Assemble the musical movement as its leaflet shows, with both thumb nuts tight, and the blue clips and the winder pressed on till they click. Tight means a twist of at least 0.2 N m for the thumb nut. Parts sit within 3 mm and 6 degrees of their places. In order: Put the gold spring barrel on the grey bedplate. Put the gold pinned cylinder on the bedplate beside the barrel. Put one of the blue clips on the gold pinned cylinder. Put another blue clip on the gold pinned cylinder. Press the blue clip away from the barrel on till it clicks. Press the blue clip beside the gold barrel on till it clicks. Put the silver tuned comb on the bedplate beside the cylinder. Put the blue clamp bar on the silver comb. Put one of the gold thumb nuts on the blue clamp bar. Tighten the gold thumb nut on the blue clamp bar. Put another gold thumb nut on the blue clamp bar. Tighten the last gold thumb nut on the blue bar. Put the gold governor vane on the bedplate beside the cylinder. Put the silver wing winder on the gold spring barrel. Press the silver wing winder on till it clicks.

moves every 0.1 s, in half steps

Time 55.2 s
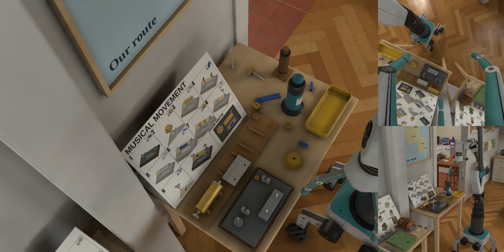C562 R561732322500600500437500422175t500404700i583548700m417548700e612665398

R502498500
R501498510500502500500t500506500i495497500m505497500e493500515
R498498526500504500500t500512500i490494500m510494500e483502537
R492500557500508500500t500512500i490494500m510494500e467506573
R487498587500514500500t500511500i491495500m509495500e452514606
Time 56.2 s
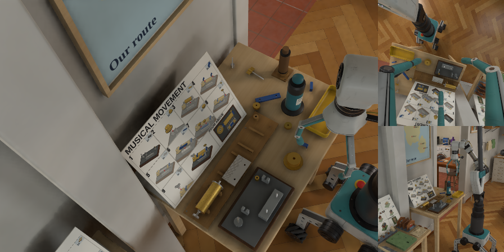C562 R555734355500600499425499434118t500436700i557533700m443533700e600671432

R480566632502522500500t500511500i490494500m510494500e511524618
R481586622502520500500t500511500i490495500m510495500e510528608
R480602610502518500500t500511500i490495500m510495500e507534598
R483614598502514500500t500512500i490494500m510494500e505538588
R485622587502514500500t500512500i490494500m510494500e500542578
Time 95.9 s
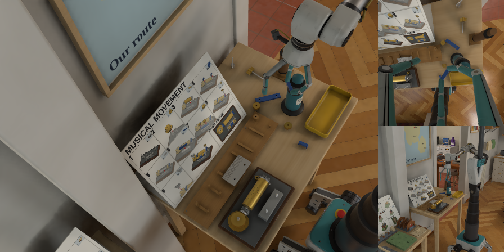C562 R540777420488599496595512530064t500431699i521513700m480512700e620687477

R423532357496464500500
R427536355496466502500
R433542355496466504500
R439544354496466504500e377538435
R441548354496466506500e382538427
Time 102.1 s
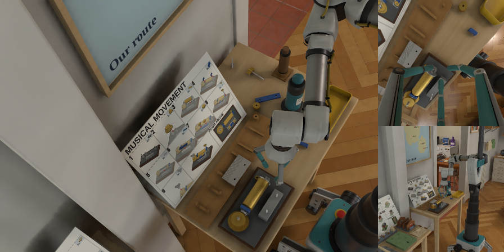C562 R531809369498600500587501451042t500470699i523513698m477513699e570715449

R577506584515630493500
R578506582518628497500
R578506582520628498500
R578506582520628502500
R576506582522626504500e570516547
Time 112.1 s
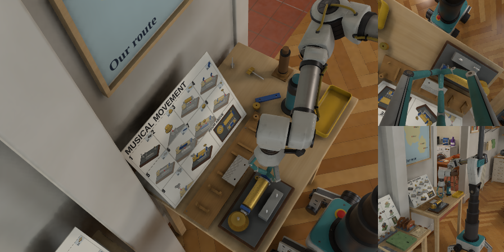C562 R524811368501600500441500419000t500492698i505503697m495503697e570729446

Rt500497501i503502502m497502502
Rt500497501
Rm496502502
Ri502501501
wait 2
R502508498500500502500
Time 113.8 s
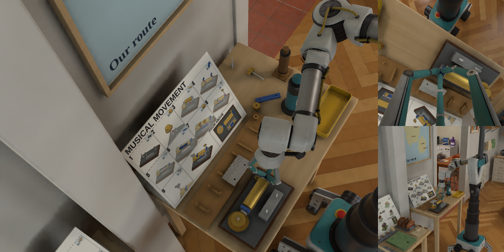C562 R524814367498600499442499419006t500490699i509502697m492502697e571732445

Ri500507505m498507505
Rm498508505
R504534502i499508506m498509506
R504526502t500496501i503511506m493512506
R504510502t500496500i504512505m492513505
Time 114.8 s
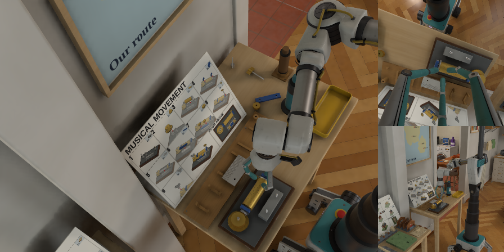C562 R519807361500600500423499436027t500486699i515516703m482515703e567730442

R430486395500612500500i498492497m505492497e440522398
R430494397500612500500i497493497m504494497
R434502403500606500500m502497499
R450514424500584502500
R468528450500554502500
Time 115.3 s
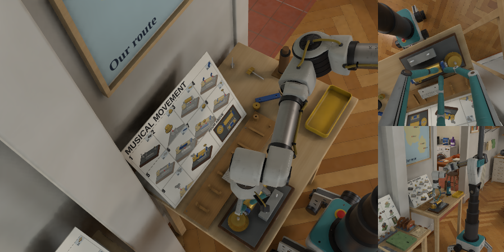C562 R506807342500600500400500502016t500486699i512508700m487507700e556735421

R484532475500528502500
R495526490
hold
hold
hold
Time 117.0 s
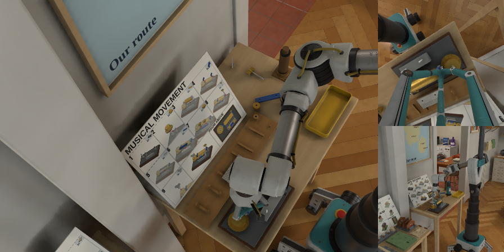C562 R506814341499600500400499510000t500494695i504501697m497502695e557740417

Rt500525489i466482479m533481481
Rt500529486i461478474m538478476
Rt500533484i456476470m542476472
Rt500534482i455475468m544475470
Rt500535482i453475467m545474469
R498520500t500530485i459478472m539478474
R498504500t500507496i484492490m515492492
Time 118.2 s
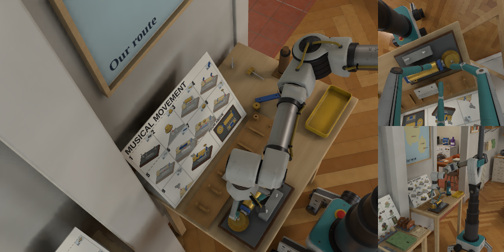C562 R503808345499600500400499491058t500464699i530518699m469517699e556735421

R465504591498388504500
R465514589498388504500
R466520583498396504500
R473532562498416504500
R483540539500446504500
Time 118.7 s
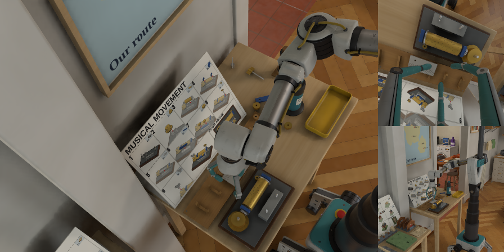C562 R496811362498600497432496426059t500464699i531518699m469518699e560730432

R493540517
R498528504
hold
hold
hold
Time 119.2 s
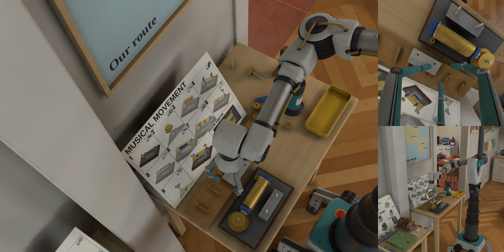C562 R495816365497600497441496419059t500464699i531518699m469518699e561732432

R502500496
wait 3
Rt500485500i490494500m510494500
Rt500469501i486492502m515492502
Rt500472500i486492501m515492501
Rt500472498i484491500m516491500
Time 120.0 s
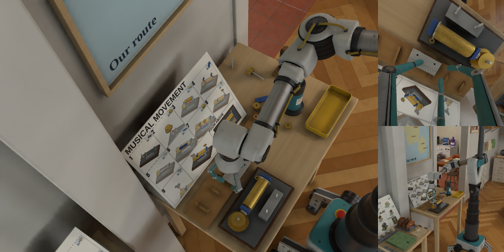C562 R495816365497600497441496419058t500436700i519511701m482510701e561732432

Rt500477498
Rt500482498i493496499
Rt500486498
Rt500487498
Rt500488498
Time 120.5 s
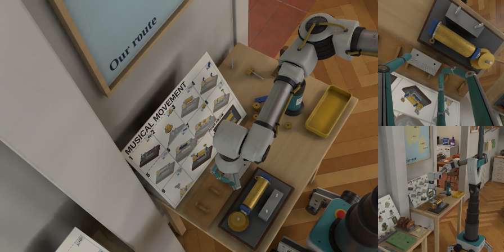C562 R495816365497600497441496419062t500405697i507504700m493504700e561732432

Rt500489498
Rt500489497
Rt500488496
Rt500490497
hold
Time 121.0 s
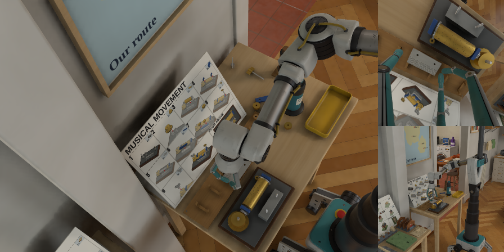C562 R495816365497600497441496419074t500387692i507504700m493504700e561732432

R500508498
R498522496500500498500
R498540496
R498550496
R500548500
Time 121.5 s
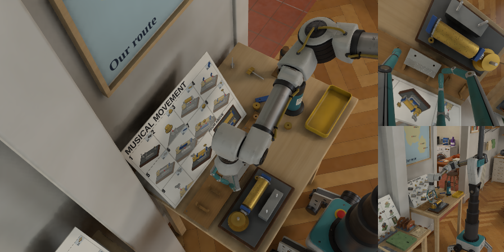C562 R495822365498600496441496419076t500383691i507504700m493504700e561734431

R502536502500502500500
R504522504e502506502
R504510502
hold
Rm499500499
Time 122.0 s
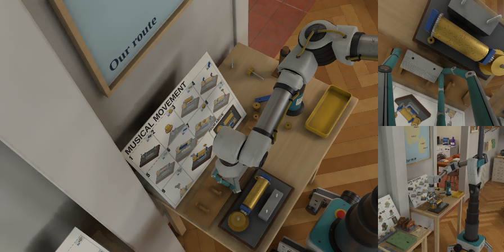C562 R495827365498600496441496420076t500383691i507505700m493504700e562736430

hold
Rm499500499
Rm499499499
Rt500516507m500499500
Rt500511505
Rt500509503m501499501
Rt500506501m502499501
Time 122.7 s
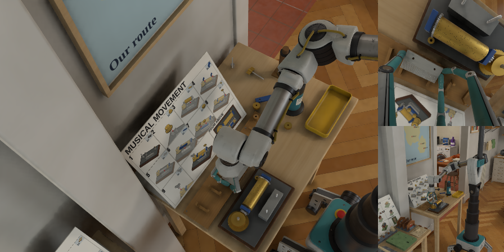C562 R495827365498600496441496420071t500393696i507505700m492505699e562736430

Ri501498500
Rt500509502m502498501
Rt500512503i500496499m501496499
Rt500513504i500495499m501495498
Ri499493498m500493496
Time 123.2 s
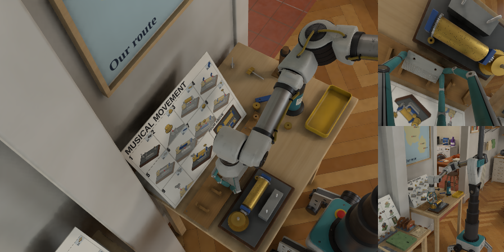C562 R495827365498600496441496420069t500397695i508506700m493506701e562736431

hold
hold
hold
R500482498
R502462496
R507432487
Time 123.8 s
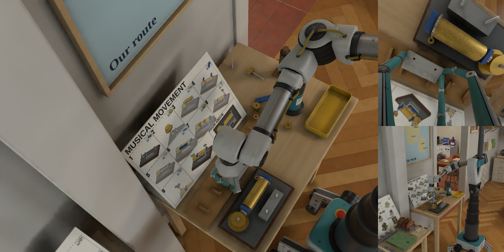C562 R495826365498600496441496420069t500397695i508506699m493506699e562735431

R520412474
R542404447
R564408419502500500500
R582426395e478476476
R590446385502498502500e475486464
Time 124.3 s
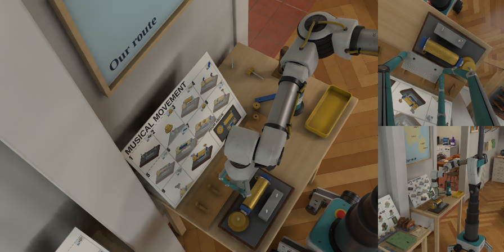C562 R504808354497600496440495420069t500397695i508506699m492506699e560729431

R590474387e474500452
R582500397
R557524427
R533538459
R513534483
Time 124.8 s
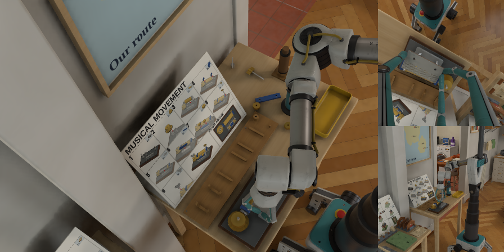C562 R518807337496600497441495419069t500397695i508506699m493506699e556732423

R504522494
hold
R500500498502500500500
hold
hold
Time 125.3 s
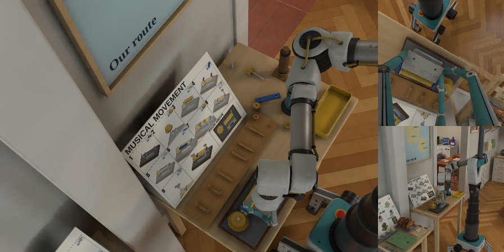C562 R518811336497600497441496419069t500397695i508506699m493506699e556733422

hold
R502504502498500496500
R500510504496500494500
R500514504
R500514502
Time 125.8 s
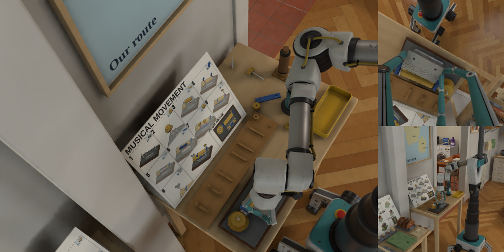C562 R518813337499600495441495419069t500397695i508506699m492506699e557734423

R502510500500498498500
R502506498
hold
hold
hold
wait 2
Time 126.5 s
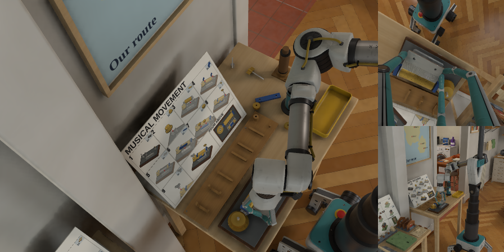C562 R519814337500600495442496419069t500397695i508506699m492506699e557735423

R502510498
R502522498
R502530498
R500526500
R500518500
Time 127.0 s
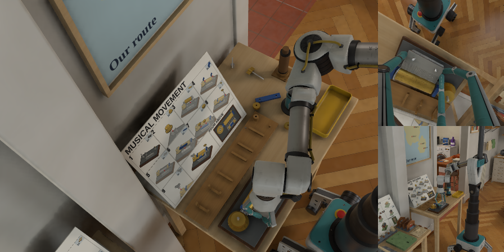C562 R519818336500600495441496419069t500397695i508506699m493506699e558737423

hold
hold
hold
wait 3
Rt500485494i499497500m500497502
Rt500479490i499495500m500495502
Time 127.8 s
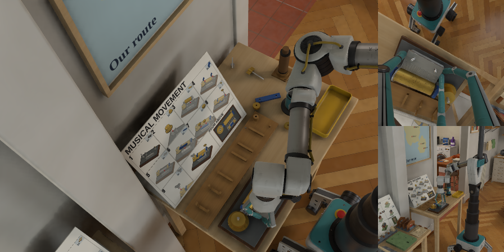C562 R518820336500600495441496419074t500390693i508506700m492506700e558738422

Rt500476487i498494500m500493502
Rt500486492i498492499m500492500
R504500500t500497499i497492498m499492498
Rt500503503i497492497m499493496
Rt500505503i498493496m498495496
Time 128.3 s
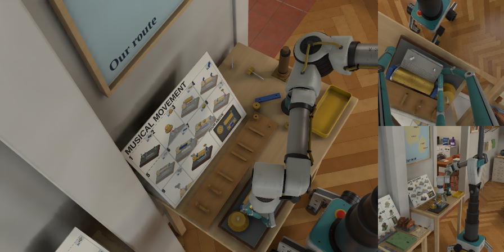C562 R518820336499600495442496419082t500374685i507503700m492503700e558738422

hold
hold
hold
R502478502i501501502m502502502
R500458502i502502503m504503503
R496434520502502500500i502502503m505503503
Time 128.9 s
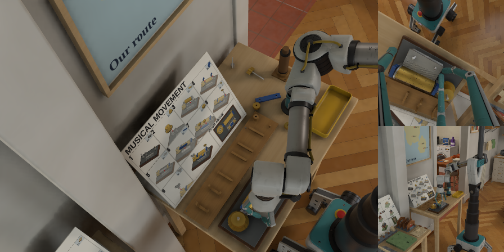C562 R518817336500600495442496419082t500376686i508505700m492505700e558737423

R491428545502506500500t500502502i500501501m502500501
R487440587502510500500t500505504i499499499m499498499
R487460625502512500500t500507505i498499498m498498498
R485476652502512500500t500506504e558468608
R488484659502512500500t500504502e566470607
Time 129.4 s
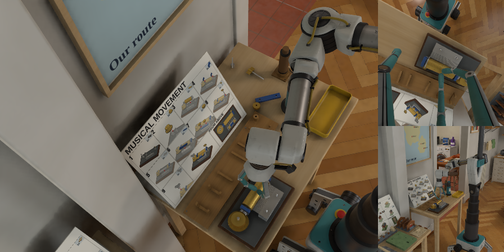C562 R515807358499600496436497423076t500384691i507505700m493505700e563730436

R486484662502514500500t500503501m499500500e570470599
R486486662502514500500e573474591
R486486664502516500500e575472585
R486488662504516500500e576478576
R488490661504520500500e575482568
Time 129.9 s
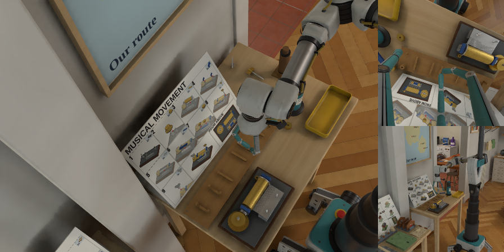C562 R513804391499600497428497430074t500386692i507505700m493504700e578724455

R492494661504522500500e573482561
R498502663502530500500
R504510662502538500500
R514522659502548500500
R522532655502556500500
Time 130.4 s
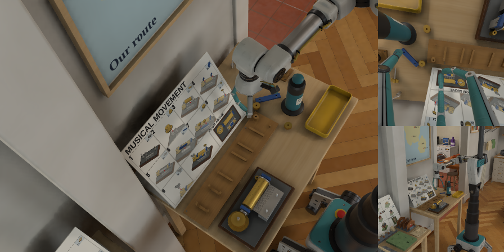C562 R513806425499600498413498450074t500386692i507505700m493504700e594723466

R527546638502558500500
R527556618502554500500e562520523
R522564577502540500500e541524511
R515560539502526500500
R507544510
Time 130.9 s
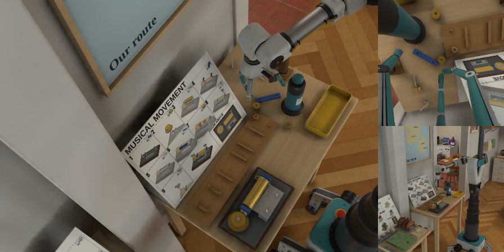C562 R518818444499600499402499478074t500386692i507505700m493504700e605727470

hold
hold
hold
R502500496
hold
hold
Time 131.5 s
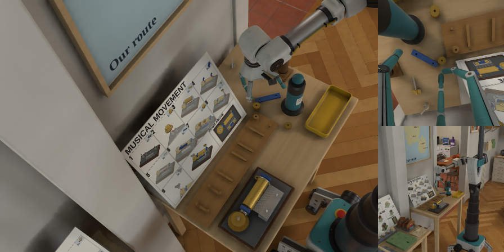C562 R518820444498600500402498480074t500386692i507505700m493504700e605728470

hold
R502512498
R502526498500500502500
R502542498
R500548498
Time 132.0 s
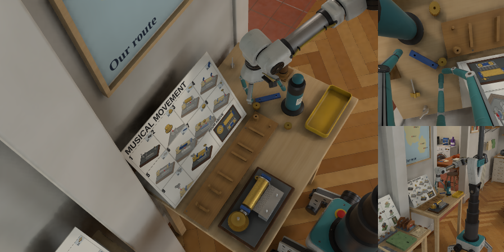C562 R518825444498600500402498480074t500386692i507505700m493504700e605730470

R500542498
R500534496
R500518496
hold
hold
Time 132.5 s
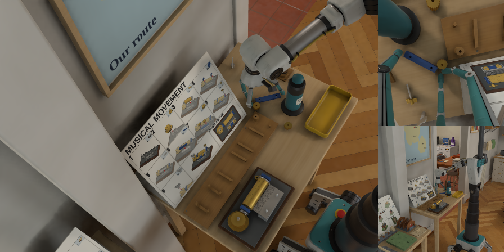C562 R518830444498600500402498479074t500386692i507504699m493504700e605734468

Rt500513506i498498500m503499500
Rt500513505i497498500m504498500
Rt500512504i496497500m506498500
Rt500510503i496497500
Rt500511503
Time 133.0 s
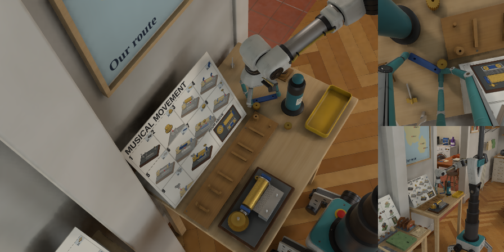C562 R518830444497600500402497479061t500401698i506502700m495503700e605734468

Rt500511503i496499499m503499499
Rt500511503i496499498m503500498
Rt500512503i496499497m502499497
hold
hold
R500500498
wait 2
R498482500
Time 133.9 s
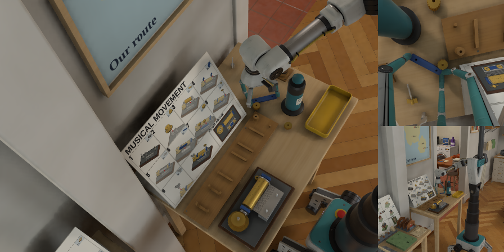C562 R518830444498600500402498480060t500407699i505506699m494506699e605734468

R498462502
R498428504500496502500i501496501m500496501e507462515
R500402496500490500500i502493501m501493501e503448518
R493390466500478500500i503490501m501490501e491444513
R485394429500464498500i502487499m502487499e470452500
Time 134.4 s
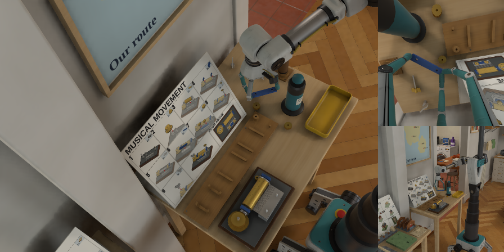C562 R518817443497600500403497475060t500407699i507505701m495505701e605727471

R478414391500452498500i501485497m501486497e449464486
R474432366500446498500i499487495m499487496e430472473
R478452349500448498500
R484464343500452500500
R494474340500460500500
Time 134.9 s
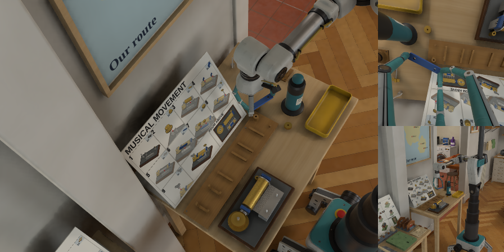C562 R513804421498600499415498447060t500402697i507500699m495500699e592721466

R502480339500466500500
R508486339500472498500
R512492339500478498500
R516496336500482500500e425510432
R518498338500484500500e426510427
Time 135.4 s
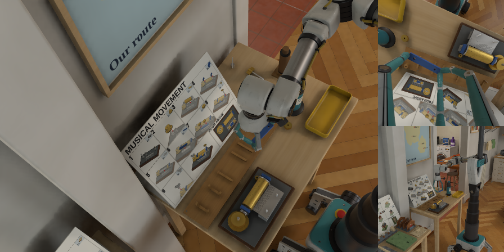C562 R514801389499600499429498429060t500402697i507500699m495500699e577723454

R518498338500486500500e426510419
R520500338500486500500
R520500338500486500500
R518502340500486500500
R517512352498486500500
